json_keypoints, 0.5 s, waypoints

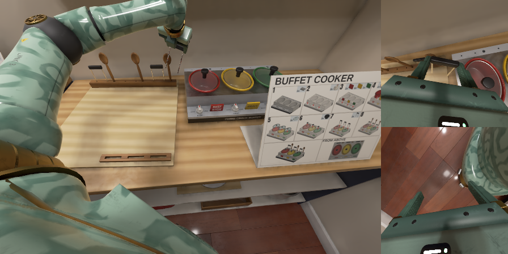R 83 -323 407, -26 0 -97, -1 100 0, 110. L 672 402 1087, 59 38 -71, 25 -92 -29, 65. Base. Head 30 50. Camera 158 38 1309, 56 32 -77, 50 -87 0
{"right": {"points": [114.2, -323.4, 523.2, 83.8, -388.5, 407.2, 82.6, -258.5, 407.4]}, "left": {"points": [601.3, 356.0, 1172.2, 683.1, 362.5, 1075.0, 661.5, 441.1, 1099.2]}, "base": [0.0, 0.0, 0.000], "head": [0.525, 0.873]}

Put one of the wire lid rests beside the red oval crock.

{"left": {"points": [640.3, 282.2, 1188.7, 739.5, 303.9, 1113.5, 698.1, 371.3, 1120.1]}}
